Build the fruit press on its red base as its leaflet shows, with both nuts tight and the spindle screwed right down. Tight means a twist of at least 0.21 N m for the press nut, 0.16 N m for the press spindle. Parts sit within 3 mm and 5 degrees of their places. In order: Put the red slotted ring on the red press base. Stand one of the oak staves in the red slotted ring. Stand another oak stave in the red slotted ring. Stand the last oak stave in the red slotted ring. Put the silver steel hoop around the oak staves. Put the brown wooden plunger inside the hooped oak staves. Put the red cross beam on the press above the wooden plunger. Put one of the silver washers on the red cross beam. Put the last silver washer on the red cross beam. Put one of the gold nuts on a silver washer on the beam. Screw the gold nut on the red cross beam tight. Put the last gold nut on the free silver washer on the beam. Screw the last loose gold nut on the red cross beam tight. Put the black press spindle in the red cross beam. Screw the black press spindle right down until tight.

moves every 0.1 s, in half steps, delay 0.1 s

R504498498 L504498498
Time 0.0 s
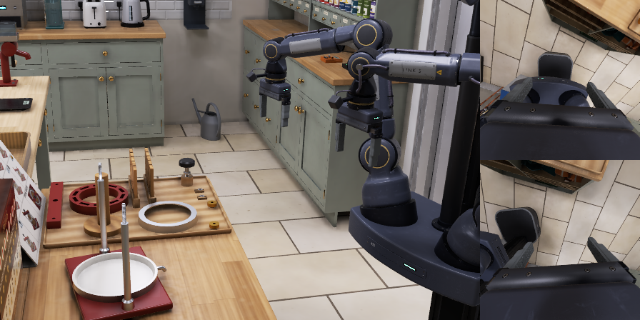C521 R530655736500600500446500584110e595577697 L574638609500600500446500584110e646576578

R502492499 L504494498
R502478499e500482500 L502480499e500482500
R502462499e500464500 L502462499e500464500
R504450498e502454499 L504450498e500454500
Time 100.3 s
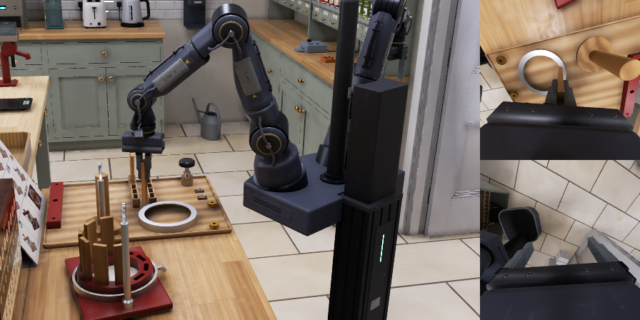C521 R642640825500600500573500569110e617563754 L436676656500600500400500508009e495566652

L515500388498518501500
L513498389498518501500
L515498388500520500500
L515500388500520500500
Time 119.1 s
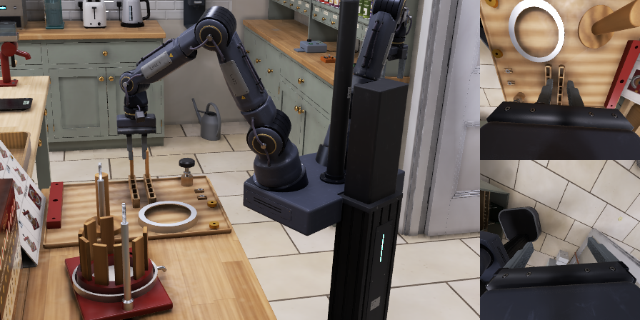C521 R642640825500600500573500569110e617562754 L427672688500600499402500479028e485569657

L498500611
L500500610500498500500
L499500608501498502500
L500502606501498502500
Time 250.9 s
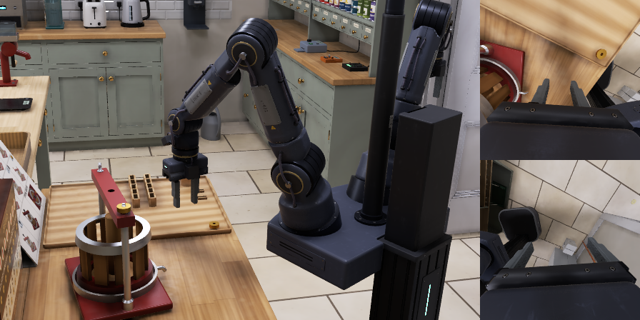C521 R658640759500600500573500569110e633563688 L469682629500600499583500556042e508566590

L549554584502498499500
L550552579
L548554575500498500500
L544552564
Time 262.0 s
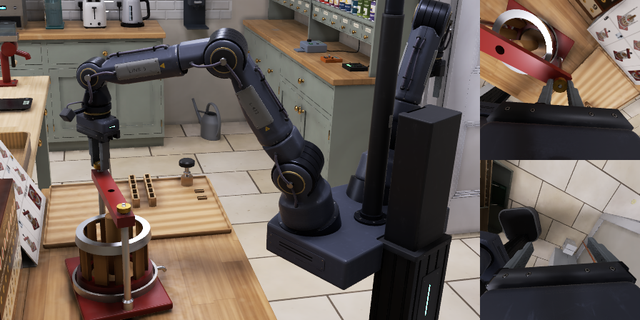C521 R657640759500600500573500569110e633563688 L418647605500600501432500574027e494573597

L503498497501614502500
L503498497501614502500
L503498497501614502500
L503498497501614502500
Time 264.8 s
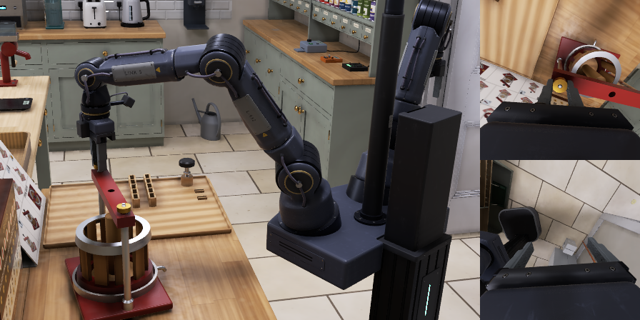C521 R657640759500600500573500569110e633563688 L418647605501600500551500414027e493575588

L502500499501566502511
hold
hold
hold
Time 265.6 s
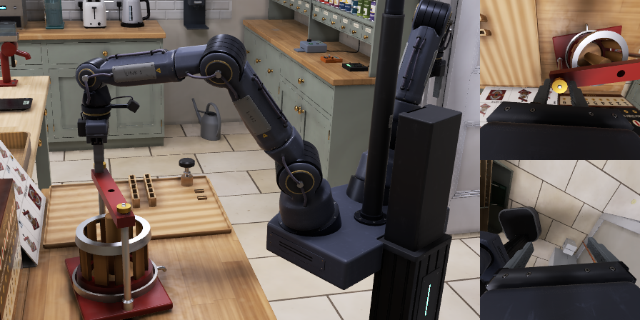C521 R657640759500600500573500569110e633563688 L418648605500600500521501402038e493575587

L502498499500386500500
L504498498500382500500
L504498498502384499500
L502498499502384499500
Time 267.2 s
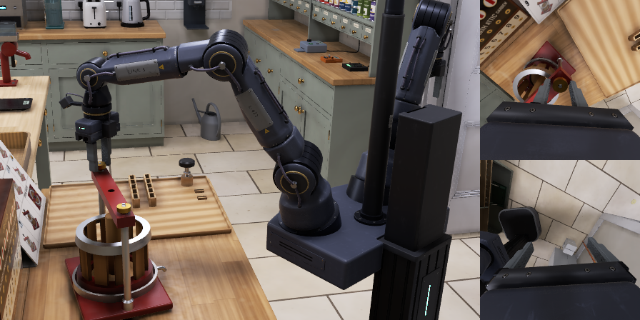C521 R658640759500600500573500569110e633563688 L418647605500600501539500592038e494573593

L502500499500388500500
L502498499500384500500
L502498499500384500500
L502498499502382499500
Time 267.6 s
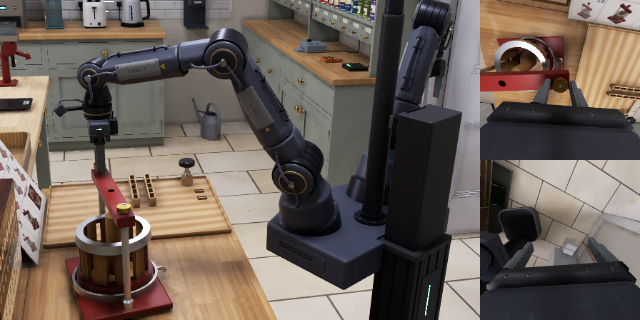C521 R658640759500600500573500569110e633563688 L418648605500600500462500592038e494573595

L500500500502380499500
L499500498500382500500
L502498499500384500500
L502498499500384500500
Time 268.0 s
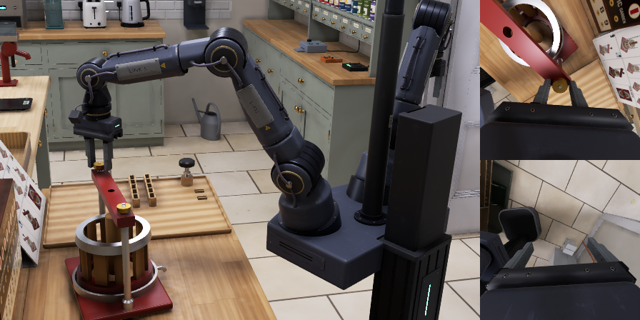C521 R657640759500600500573500569110e633563688 L418648605500600500405500532038e494573598

L502498499502382499500
L501498497500382500500
L501498497500384500500
L502500499500392500500
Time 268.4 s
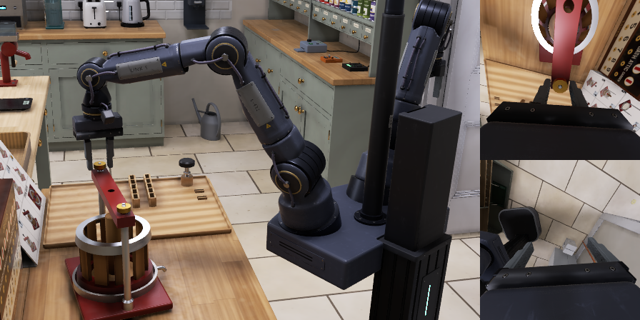C521 R657640759500600500573500569110e633563688 L418647605500600500413500450038e494572601

L502500499500428500500
L501498497500474500500
L503498497
hold
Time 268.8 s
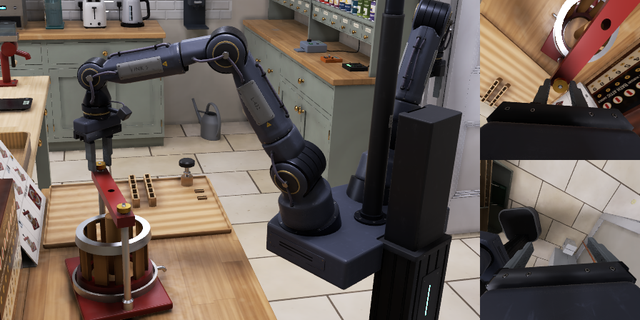C521 R657640759500600500573500569110e633563688 L418647605500600500441500419038e494572603

hold
L502500499500500500462
hold
hold
L501498497
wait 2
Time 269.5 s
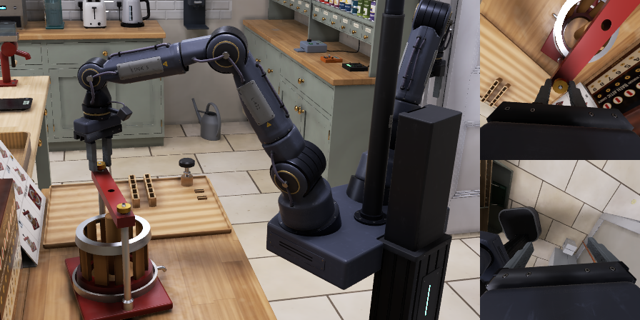C521 R658640759500600500573500569110e633563688 L418648605500600500441500419028e494572603

L502498499500508500500
L502498499500546500500
L502498499500590500500
L502498499500614500500
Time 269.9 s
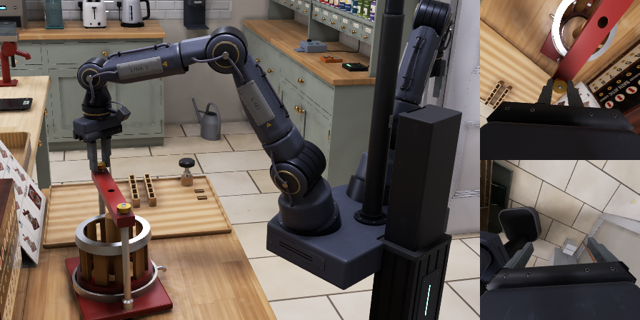C521 R657640759500600500573500569110e633563688 L418648605500600500432500427027e494572602

L502498499500618500500
L502498499500618500500
L502498499500618500500
L502498499500616500500
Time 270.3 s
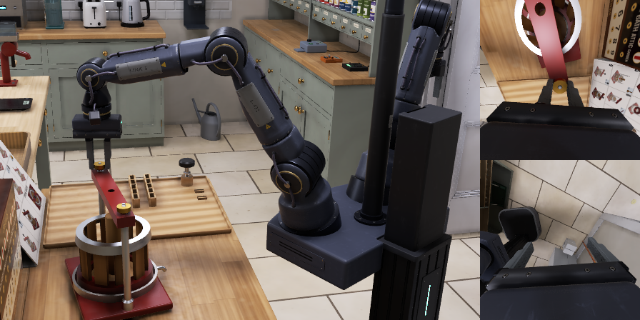C521 R657640759500600500573500569110e633563688 L418648605500600500400500502027e494572600

L502498499501618502500
L502498499501618502500
L504498498500618500500
L504498498500616500500
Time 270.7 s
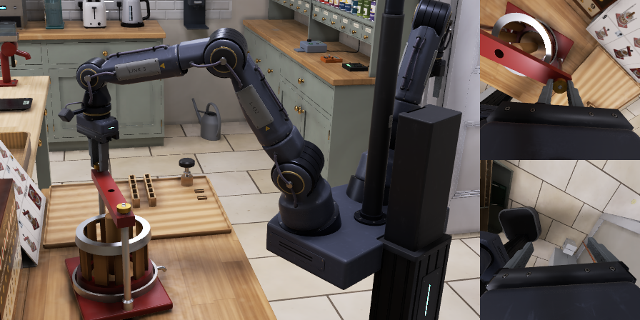C521 R657640759500600500573500569110e633563688 L418648605500600500443500582027e494573596

L504498498501618502500e501504480
L504498498501618502500
L504498498500618500500
L504498498500616500500
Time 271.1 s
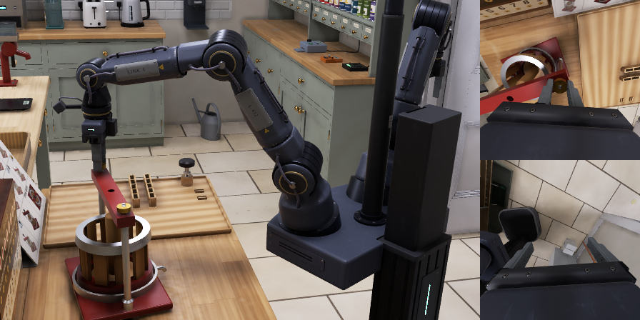C521 R657640759500600500573500569110e633563688 L418648605500600500513500599027e494574594

L504498498500618500500
L504498498500620500500
L504498498500618500500
L504498498500618500500
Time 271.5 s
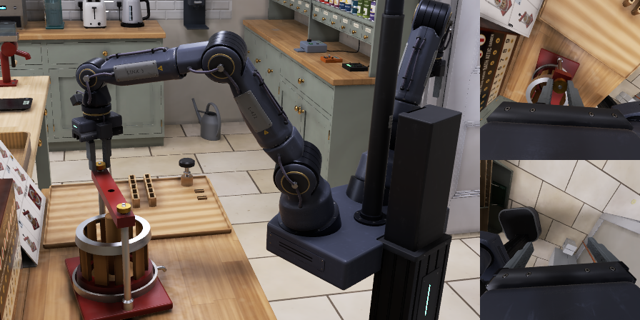C521 R657640759500600500573500569110e633563688 L418648605500600500589500546027e493574591

L503498497501612502500
L503498497501588502500
L503498497500558500500
L503498497500542500500
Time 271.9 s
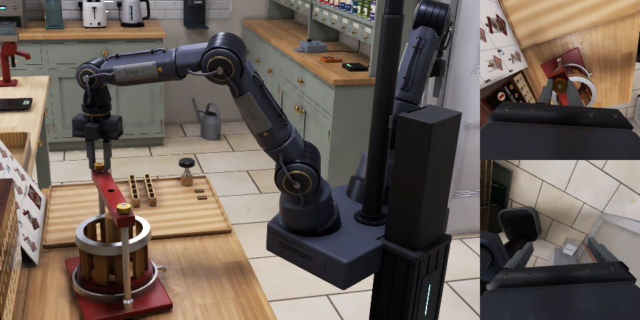C521 R657640759500600500573500569110e633563688 L418648605500600501599500483027e493575590

L501498497500538500500
L501498497500538500500
L501498497501542502500
L501498497501570502500
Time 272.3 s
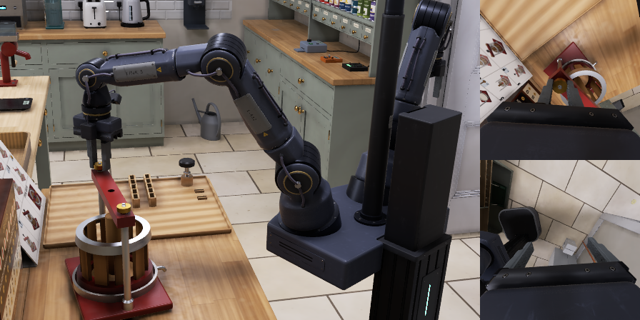C521 R658640759500600500573500569110e633563688 L418648605500600501589500455027e493575589

L501498497501592502500
L501498497501582502500
L501498497501558502500
L501498497501542502500
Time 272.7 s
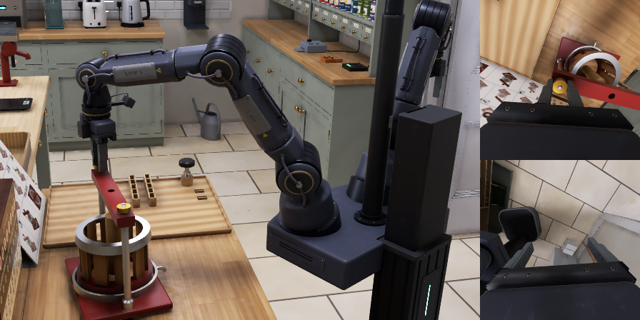C521 R657640759500600500573500569110e633563688 L418648605500600500549500413027e493575588

L501498497501540502500
L501498497501538502500
L501498497501536502515
L502498499501522502511
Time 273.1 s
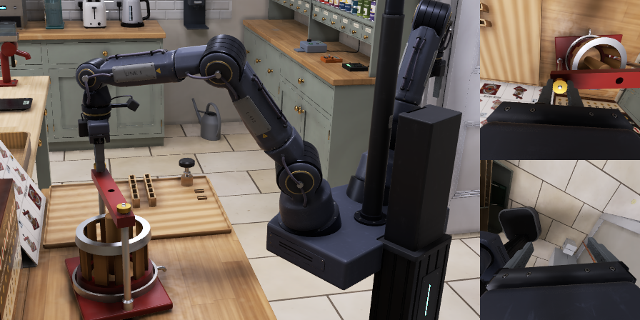C521 R657640759500600500573500569110e633563688 L418648605500600500525500403027e493576587

hold
hold
hold
L501500497500500500500
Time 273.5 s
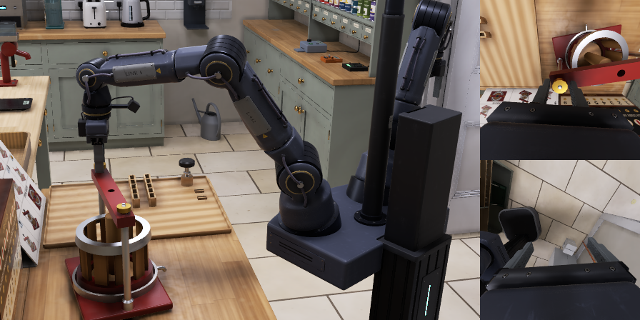C521 R657640759500600500573500569110e633563688 L418648605500600500516500401038e493575587

L501500497500492500500
L502500499500454500500
L502498499500410500500
L502498499500386500500
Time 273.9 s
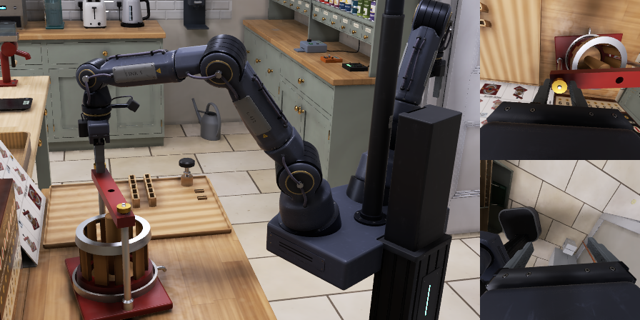C521 R657640759500600500573500569110e633563688 L418648605500600500537500407038e493575587

L502498499500384500500
L502498499502384499500
L502498499502382499500
L502498499500384500500
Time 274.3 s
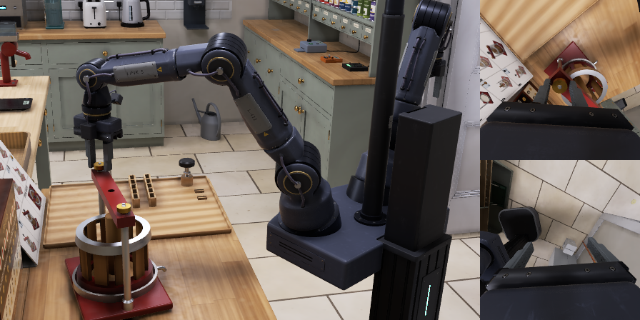C521 R657640759500600500573500569110e633563688 L418648605500600501594500466038e493575590

L502498499500382500500
L502500499500380500500
L501500497499382498500
L502500499501382497500
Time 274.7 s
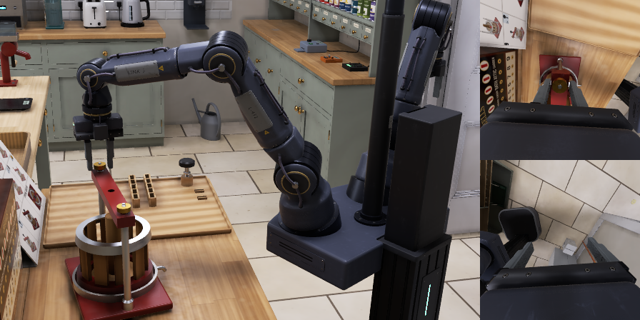C521 R658640759500600500573500569110e633563688 L418648605500600500588500547038e494574592

L502498499502382499500
L501498497500386500500e501496502
L501498497500382500500
L501500497500382500500
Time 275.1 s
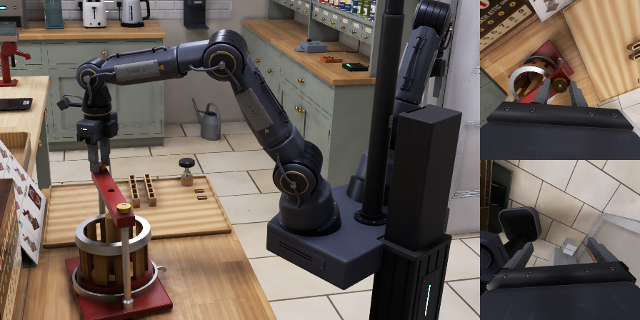C521 R658640759500600500573500569110e633563688 L418648605500600501524499597038e494573594

L502500499500382500500
L503498501500384500500
L502498499502382499500
L502498499502382499500
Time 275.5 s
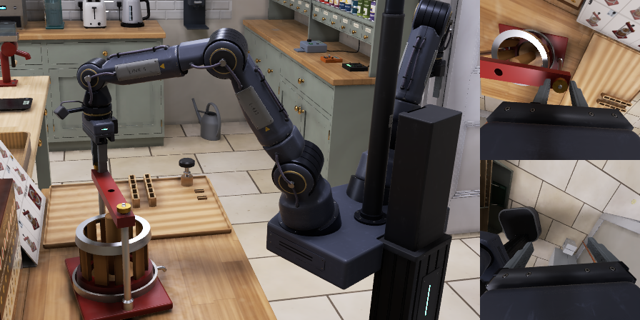C521 R658640759500600500573500569110e633563688 L418648605500600500442500582038e494573596

L501500497500384500500
L502500499500382500500
L502498499500384500500
L502498499502382499500
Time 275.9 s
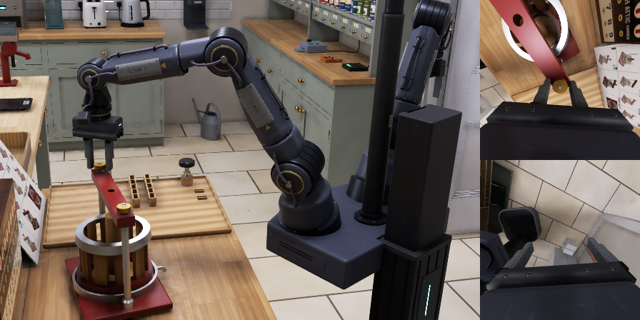C521 R658640759500600500573500569110e633563688 L418648605500600500400500500038e494572599

L502498499502384499500
L501498497500382500500
L501498497500390500500
L502500499500430500500
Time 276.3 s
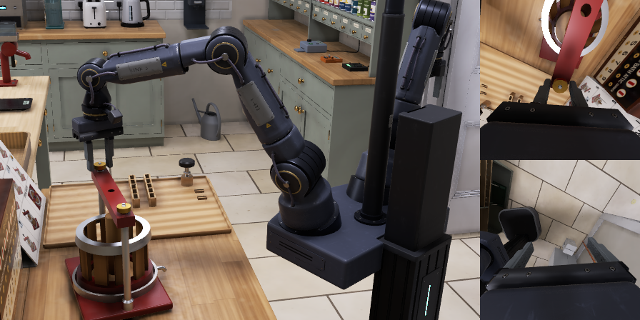C521 R657640759500600500573500569110e633563688 L418648605500600500425500433038e494572601

L504500498
hold
L501498497
L501498497500500500462
hold
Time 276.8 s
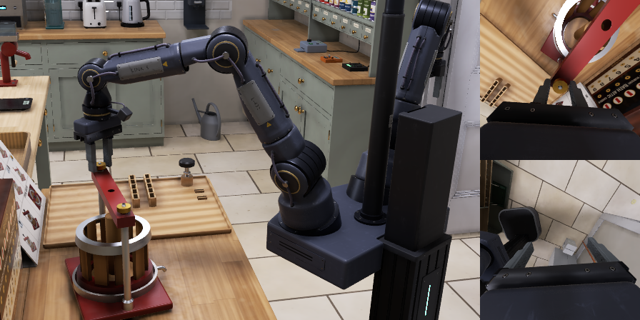C521 R658640759500600500573500569110e633563688 L418648605500600501441500419038e494572602

hold
hold
hold
hold
L502498499500508500500
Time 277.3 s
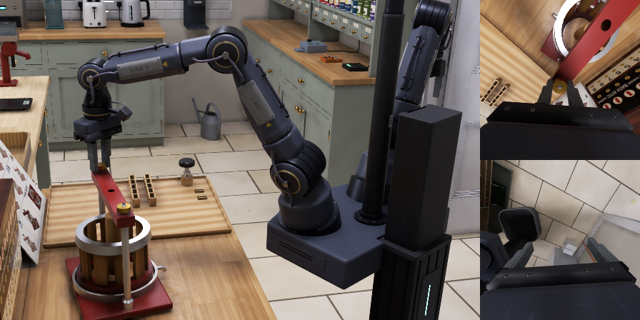C521 R658640759500600500573500569110e633563688 L418648605500600500441500419027e494572602

L502500499500548500500
L502500499500590500500
L502500499500612500500
L502500499500618500500
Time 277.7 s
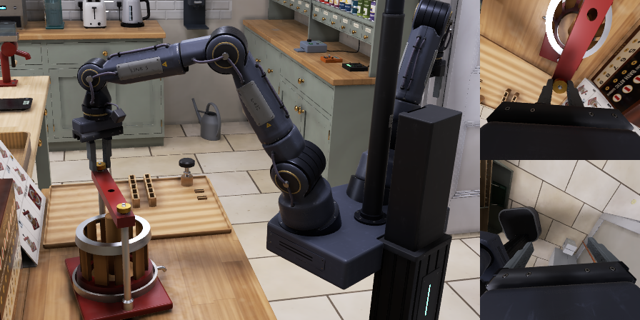C521 R657640759500600500573500569110e633563688 L418648605500600500419500442027e494572601

L502500499500618500500
L502500499500618500500
L503500501501618502500
L503500501501616502500
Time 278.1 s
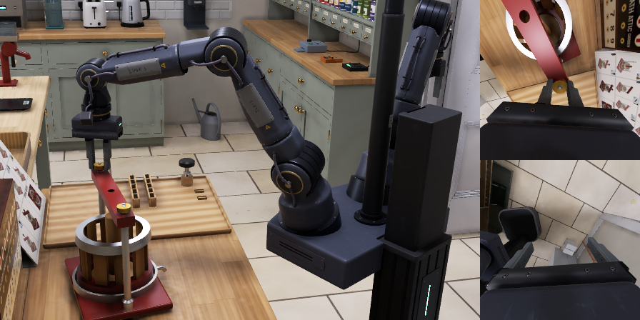C521 R657640759500600500573500569110e633563688 L418648605500600500403500522027e494572599

L503500501500616500500
L504500500500618500500
L504500500501618502500
L504500498501618502500
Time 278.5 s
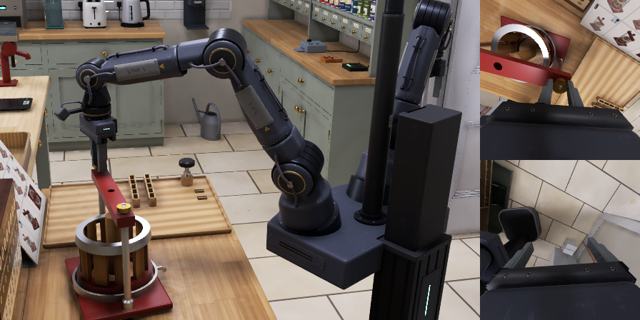C521 R657640759500600500573500569110e633563688 L418648605500600500452500588027e494573596

L504500498500616500500
L504500498500616500500
L504500498500616500500
L504500498500618500500
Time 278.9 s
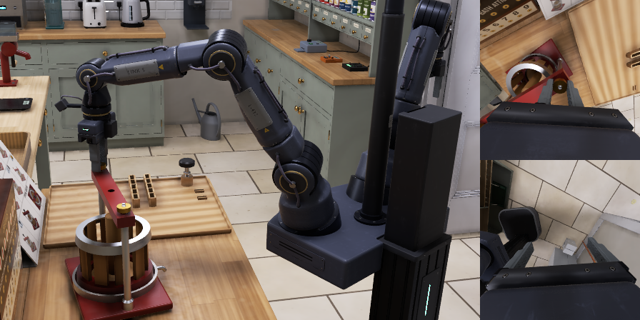C521 R657640759500600500573500569110e633563688 L418648605500600500534500594027e494573594

L504500498500616500500
L504500498500618500500
L503500497500618500500
L503500497501612502500
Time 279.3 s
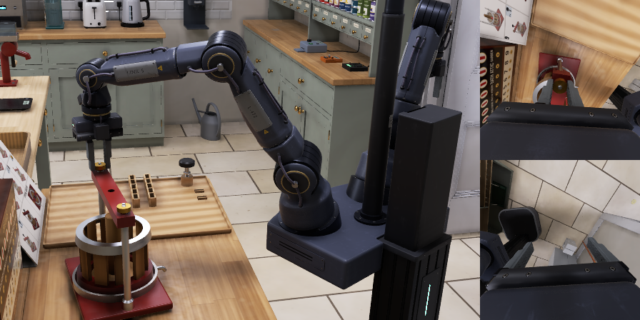C521 R657640759500600500573500569110e633563688 L418648605500600500593500537027e493574592

L503500497501584502500
L503500497500558500500
L503500497500542500500
L503500497500540500500e500504489
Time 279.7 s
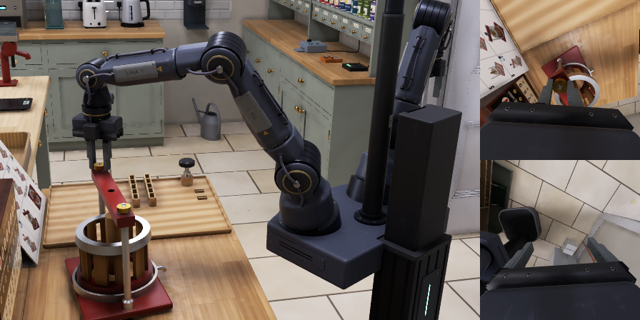C521 R657640759500600500573500569110e633563688 L418648605500600501597500475027e493574590

L501500497500540500500
L501500497501538502500
L501500497501538502500
L501500497500538500500
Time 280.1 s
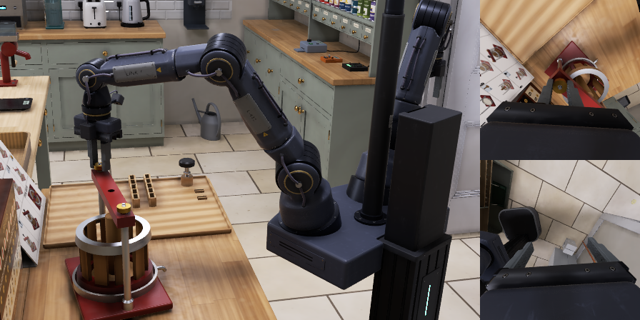C521 R658640759500600500573500569110e633563688 L418648605500600501586500449027e493575589

L501500497501538502500
L501500497501540502500
L501500497501538502500
L501500497501542502500
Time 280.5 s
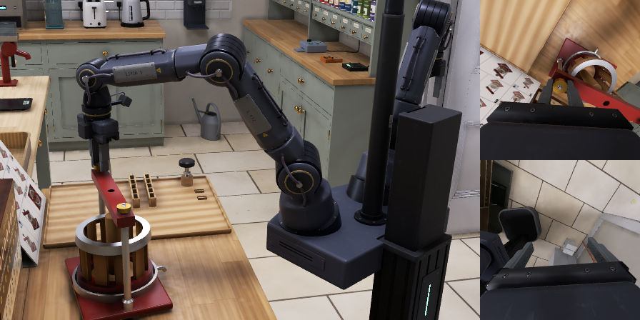C521 R658640759500600500573500569110e633563688 L418648605500600500568500427027e493575588

L501500497501570502500
L501500497501592502515
L501500497501566502511
hold
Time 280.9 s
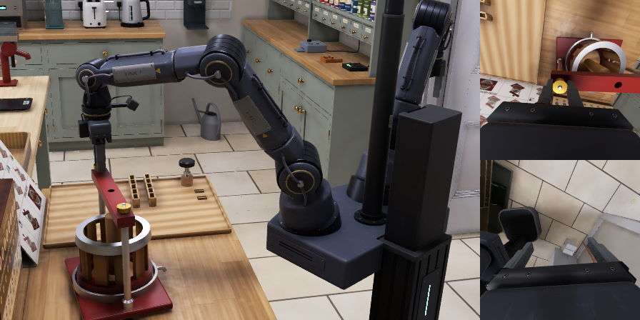C521 R658640759500600500573500569110e633563688 L418648605500600500528500404027e493575587

hold
hold
L502498499500500500500
L502498499500492500500
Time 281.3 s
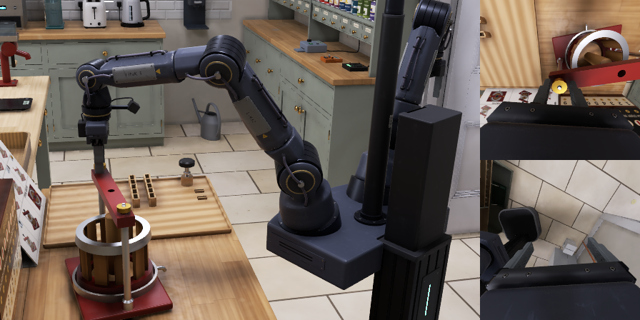C521 R657640759500600500573500569110e633563688 L418648605500600501516501401038e493575587

L500498500500454500500
L502498499500410500500
L502498499500386500500
L502498499500382500500
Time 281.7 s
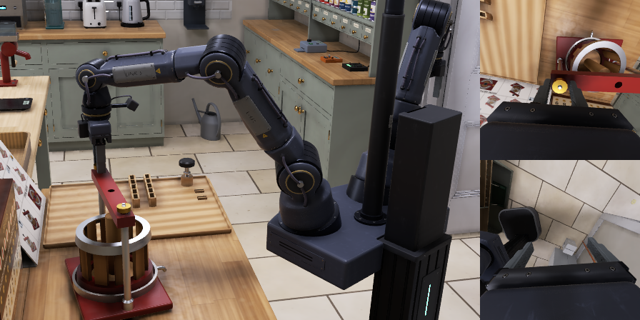C521 R657640759500600500573500569110e633563688 L418648605500600500546500411038e493575587

L502498499500384500500
L502498499500384500500
L502500499500384500500
L502500499500382500500
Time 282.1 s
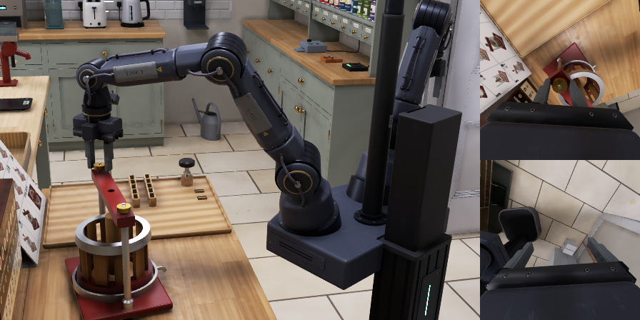C521 R657640759500600500573500569110e633563688 L418648605500600500597500475038e493574590

L502498499502384499500
L502498499502382499500
L501498497500382500500
L502500499500382500500
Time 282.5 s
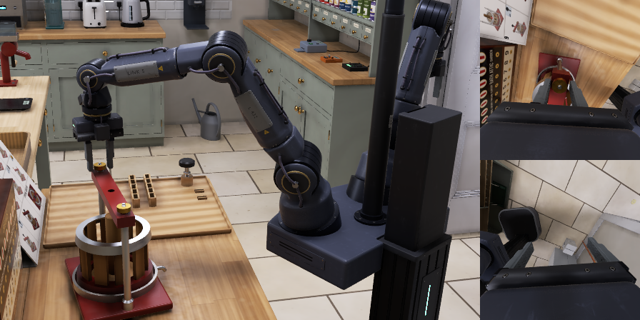C521 R658640759500600500573500569110e633563688 L418648605500600501583500556038e494574592

L502498499500382500500
L502498499500384500500
L502498499502384499500
L502500499502382499500
